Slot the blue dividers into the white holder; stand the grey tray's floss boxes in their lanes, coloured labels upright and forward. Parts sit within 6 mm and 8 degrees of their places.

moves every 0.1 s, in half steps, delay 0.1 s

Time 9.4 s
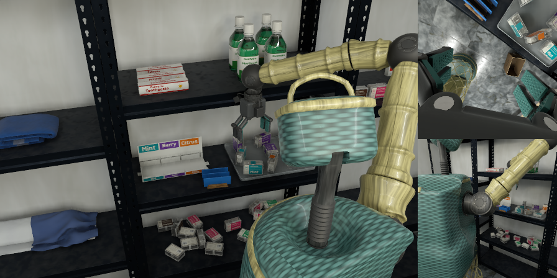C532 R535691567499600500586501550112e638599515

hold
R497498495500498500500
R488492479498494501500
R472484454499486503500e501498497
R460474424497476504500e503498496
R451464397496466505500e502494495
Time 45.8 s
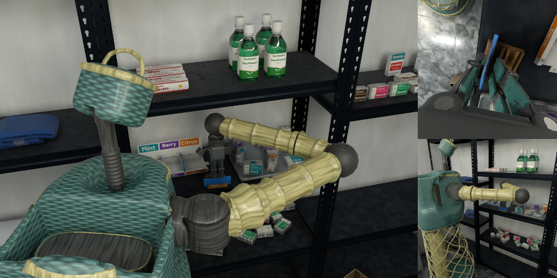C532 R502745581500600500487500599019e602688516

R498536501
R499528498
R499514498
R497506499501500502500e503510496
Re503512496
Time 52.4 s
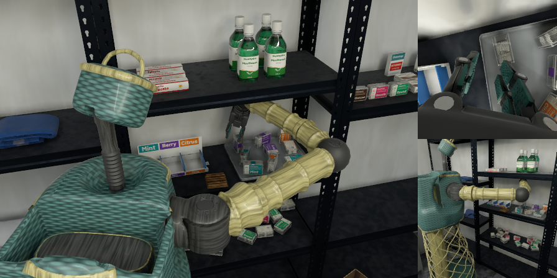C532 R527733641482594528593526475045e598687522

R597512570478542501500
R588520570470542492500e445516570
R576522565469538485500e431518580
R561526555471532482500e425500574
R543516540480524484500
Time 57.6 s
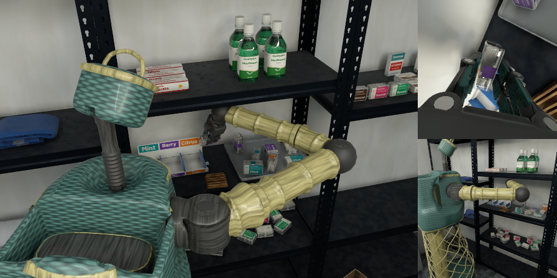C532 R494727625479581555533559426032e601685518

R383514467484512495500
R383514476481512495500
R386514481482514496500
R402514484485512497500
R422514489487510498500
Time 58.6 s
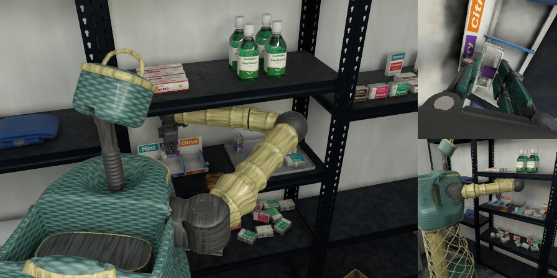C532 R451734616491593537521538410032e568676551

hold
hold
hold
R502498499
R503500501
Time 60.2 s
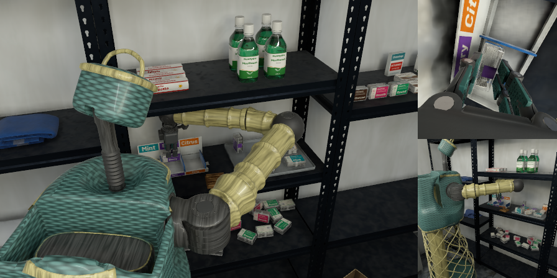C532 R451740618493595529522530407032e566677553

R497524504
R497518504
R498516501
R500512500
R500508500
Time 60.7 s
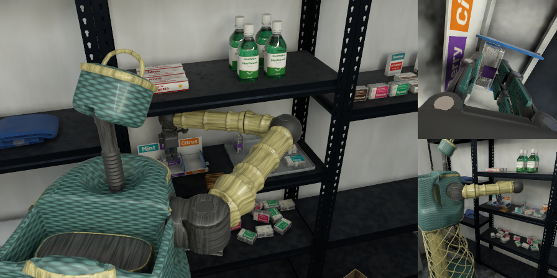C532 R451746618494596527522528407032e564680554

hold
hold
R500504500500500500510
R500504500500500500506
hold
hold
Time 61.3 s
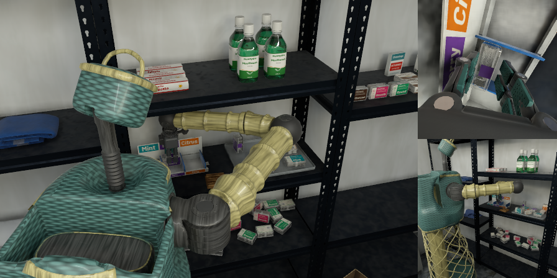C532 R451747619493596528522528407040e564681554

R498494501
R497484502
R497476504e500494500
R499468503e503494498
R507470501495504507500
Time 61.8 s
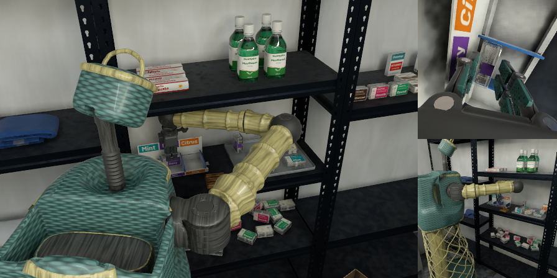C532 R451744619493596528522528407038e564680554

R516478496487508521500
R530484497477510533500
R544484501468514541500e559548458
R556482505463518544500e563552453
R569482512463518544500e560552448
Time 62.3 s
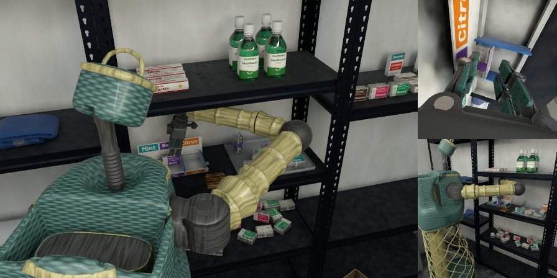C532 R457737619473595513509516402038e574685547

R581480518468516541500e559548446
R595482522479514537500e557538443
R604490526492512527504e557534438
R609490530508508514500e550518442
R609498530517502502504e542510449
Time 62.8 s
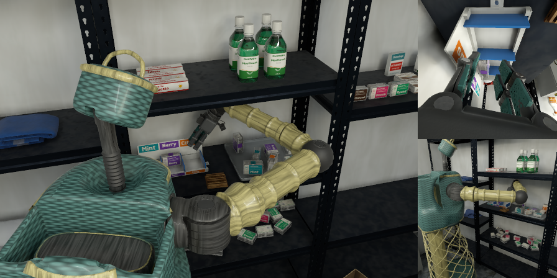C532 R481732624442582499493494400040e590696532

R609498530525496491500e536498454
R612504531529492482503e535486455
R612504531529490474500e528480464
R611506534526490469500e519480476
R607506539523490464500e512480484
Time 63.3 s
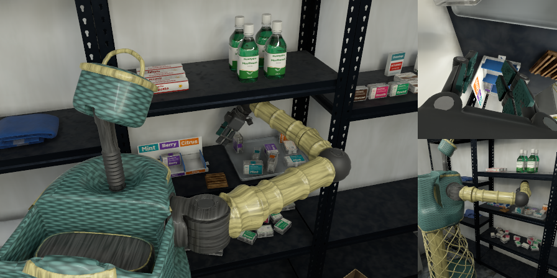C532 R513733633450585516498517401047e600695519

R605510544518490462500e502482499
R605514549511490462500e492480514
R603514552502494462500e482480526
R597512558495498466500e470478544
R593508563489500467500e456474557
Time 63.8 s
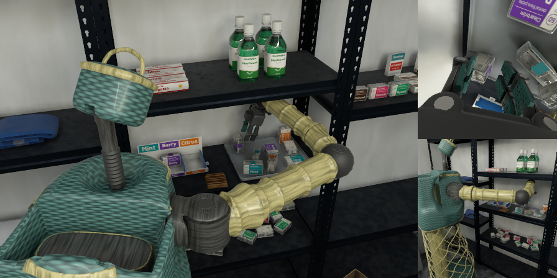C532 R543736645478595524515527405047e600690520

R588502567482504469500e439472576
R576496561480508472500e432474579
R558492550479508475500e428476572
R541490536482508480500e437480559
R523492524490506487500
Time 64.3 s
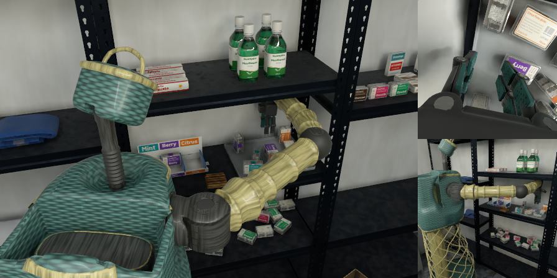C532 R566737661502600507517507402047e584684538

R511490515495504491500
hold
R497496502
hold
hold
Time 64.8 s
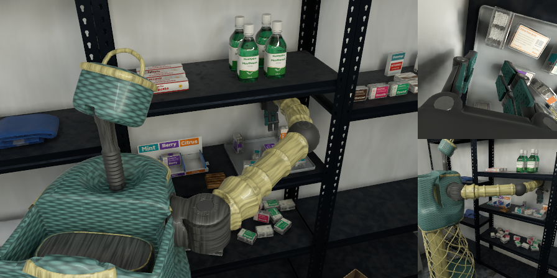C532 R570736664509600501514500401047e578682544

hold
R497498499
hold
R497498499
R497498499
hold
R497498499
hold
R507500501
R517504502500498500500
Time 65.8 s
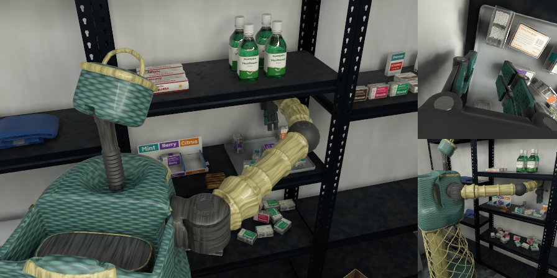C532 R570736664509600501514500401047e578682544

R530508504
R537512504500498500500
R540512505500496500500
R541512504
R541512504e496510505
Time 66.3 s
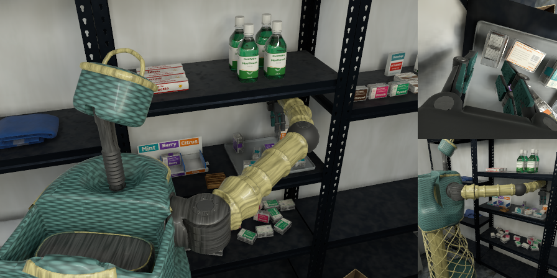C532 R579739665508600501516500401047e577683544

R541512507e493514504
R541510507e492510509
R538510506e490506510
R530512504
R521506504
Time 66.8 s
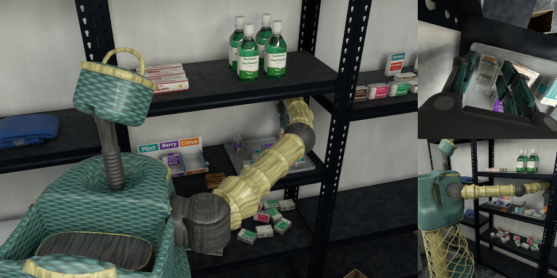C532 R591743667508600501516500401047e575685547

R510498501
R502498499
R499498498500500500481
hold
hold
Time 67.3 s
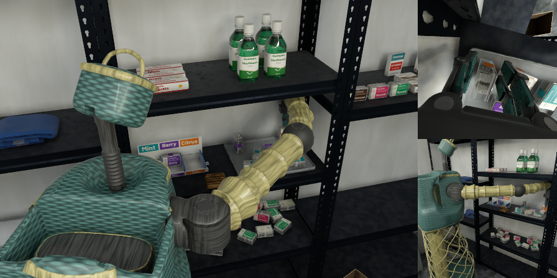C532 R593743667508600501516500401039e574686547

hold
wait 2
R498488501
R496478500502498499500
R481476495513490499500
R465482487525482500500
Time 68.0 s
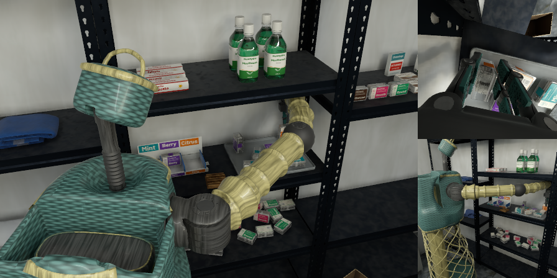C532 R592740668509600503518502402031e574684547

R452486481529472495500e583504419
R442486478531466485500e574508424
R430488477529464474500
R417486475530462463500
R411486472529460454500e532488459
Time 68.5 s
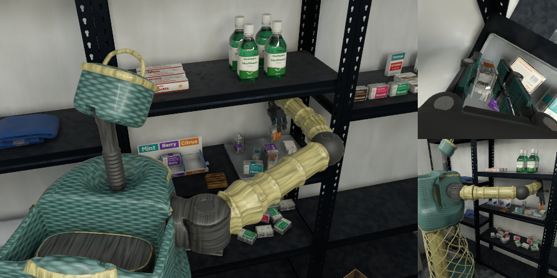C532 R577737663519592534548522415031e594684528

R410490470525462447500e519492473
R418498473521468447500e505492493
R429502480515476453500e495498507
R446502485509482463500
R464504488506490474500
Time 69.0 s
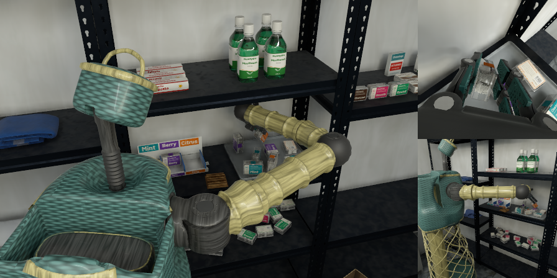C532 R556735656543567560578506437031e598682522

R480502493504496486500
R492500498502498495500
hold
hold
R501506502497500502500
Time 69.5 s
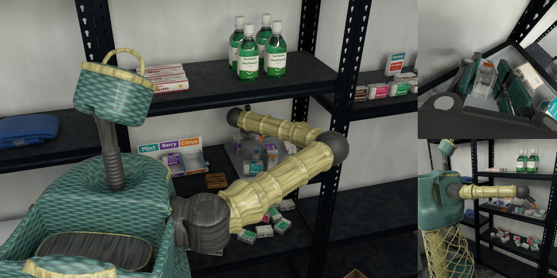C532 R552736654547562563580500440031e597681524

R501516502495500503500
R501520502493500504500
R501518502492500507500
R497510499487500510500
R492508493480500514500
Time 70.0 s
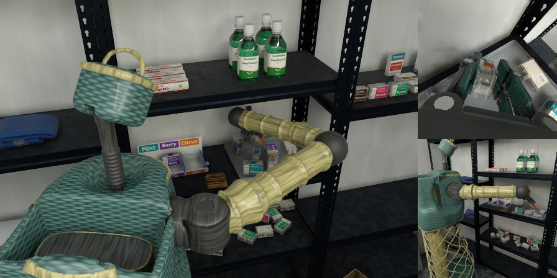C532 R552740655544567559580500440032e596682525

R492510491476500518500
R492512491472500520500e496500505
R492514491471500521500e493506508
R492514491471500521500
R493514492471500521500
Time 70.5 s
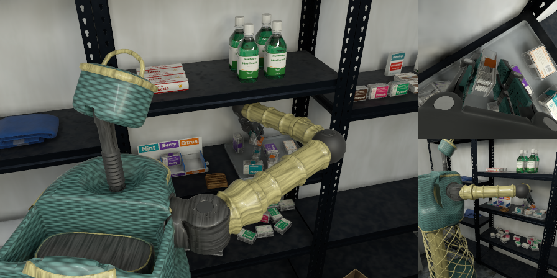C532 R550741653531585542580500441032e595681526

R493516492471500521500
R492518491471500521500
R493520492471500521500
R493522492471500521506e482518521
R494524494471500521500e481522522
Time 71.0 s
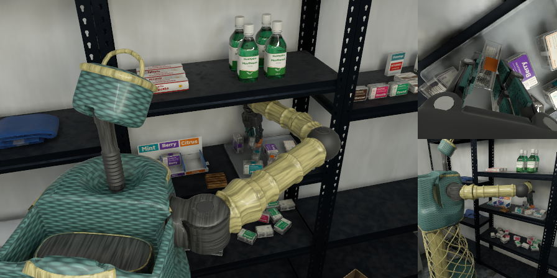C532 R549744650514597519581500441032e591681530

R494524494471500521500e476518527
R494526494474500519500e476516527
R496522497480500514500e481516520
R499514498487500510500e486514517
R499510498491500505500
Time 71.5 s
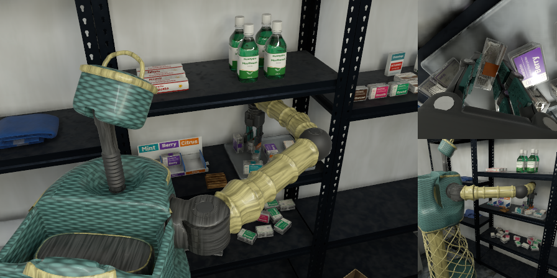C532 R548747649498600498581500441032e586685536

hold
hold
hold
R500496500
R501486497501502502500
R501470493508506507500
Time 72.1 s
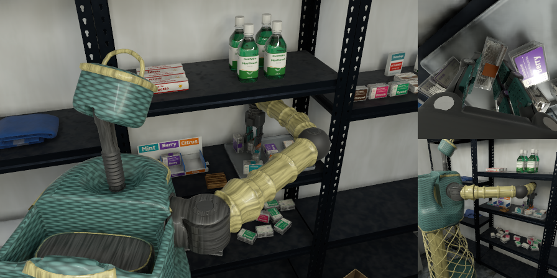C532 R548748649497600496581500441032e585685537

R500458484518512511500
R497458465529516516500e567502423
R489464449538518518500e584512393
R472472438542518513500e577510392
R450476432540518505500
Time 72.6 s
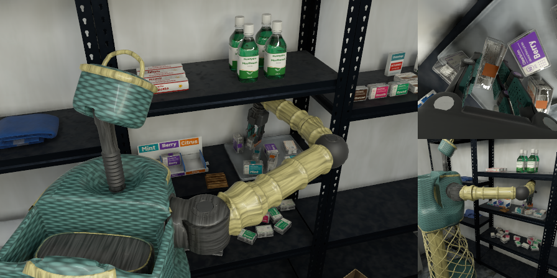C532 R547739642488598517572521434032e599685521

R427484431536520498500
R414486436530520497500e521504460
R403490449523522496500e503506496
R397494464518522499500e484506529
R390494479511522503500e470498553
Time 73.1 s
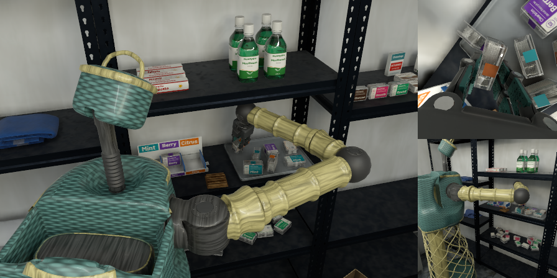C532 R527734625495587550559543431032e608685506

R385496487506522506500e454500574
R383496492499520510500e445504582
R384498499490520515500e440498582
R388504501483520519500e434502583
R395502504478518522500e435504576
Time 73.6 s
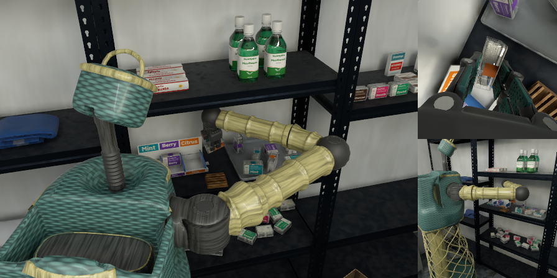C532 R496733621500586552540548422032e596685525

R410506503476514518500e445502561
R431512500478510514500e453510547
R457506501484508512500e469510531
R475504500490504506500
R488502500495502503500
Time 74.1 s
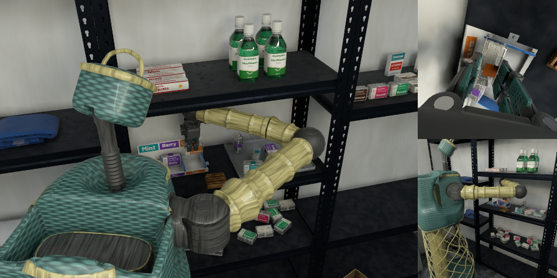C532 R474735622492594534523535409032e582687541

R495500498
hold
hold
hold
hold
R500500500
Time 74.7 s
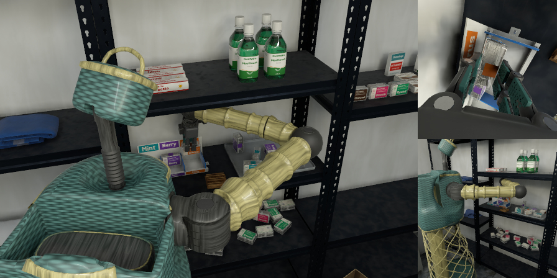C532 R472735622491594532521533408032e580687542

R502502499
hold
hold
hold
R499504503
R499512503498500501500
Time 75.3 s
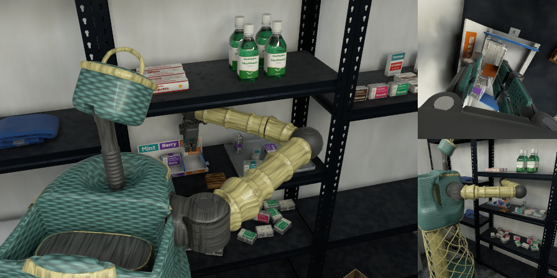C532 R473736622491594532521533408032e580687542

R499522503
R499528503497500499500
R499530503
R497530502
R497526502e498522501
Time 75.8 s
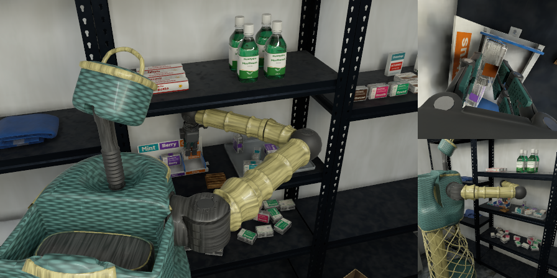C532 R473743623491595530521531407032e580689542

R499520503
R499518503
R498514501
hold
hold
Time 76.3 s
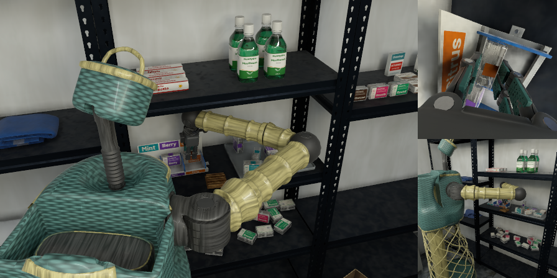C532 R473748624491595530521532408032e579692543

R499504498499500498510
R499504498499500498506
hold
R498500501
R498494501
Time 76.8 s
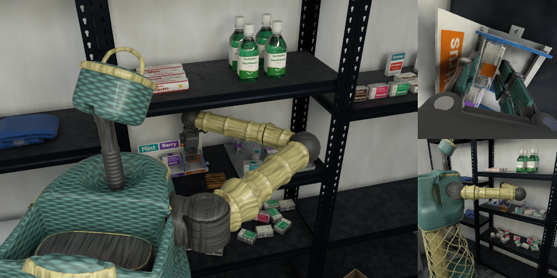C532 R472748624491595530521531407038e579693543

R499484498
R500474500
R499466503
R508462502500496500500e508490493
R527464499500492500500
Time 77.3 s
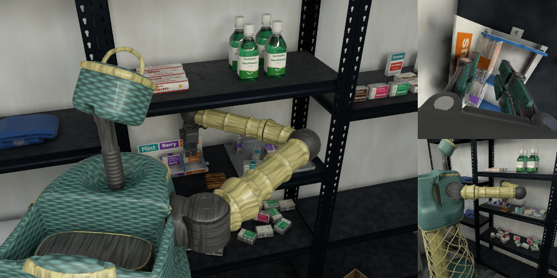C532 R473742624491595530522531408038e579689543

R556470498500484500500
R586476502501474497500e554490449
R605482507504468495500e562498435
R614490511506464494500e560506432
R616492515508462493511e556502432
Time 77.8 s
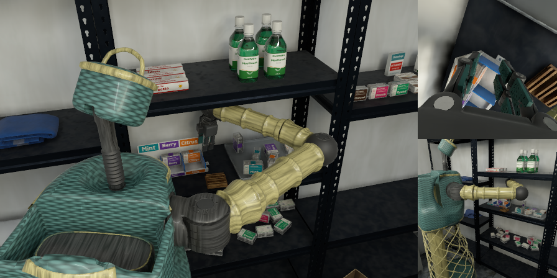C532 R494735625487594530543533416038e590687531

R615500513509462492500e549500436
R616500515512462489521e544502436
R616502515513462486500e541504438
R617504517514462485510e537502440
R617506517516464484500e532506443
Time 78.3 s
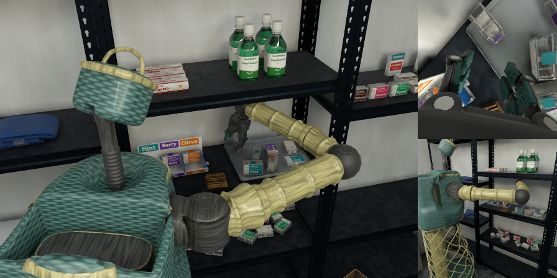C532 R527735629484593534573534441062e604688513

R615508516515464482504e528510448
R615512516516466480500e526504449
R615516516519466478500e525506447
R615516513520466475500e523508448
R614520511519468473500e518508455
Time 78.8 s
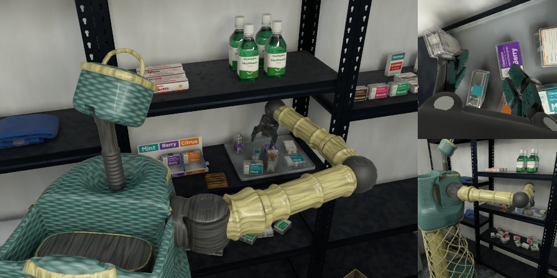C532 R560739634488589544593526475073e612690498

R611520513519470473500e516508459
R601520512518474474500e513508465
R583518508514478476500
R560512505511484482500
R537506504508490489500
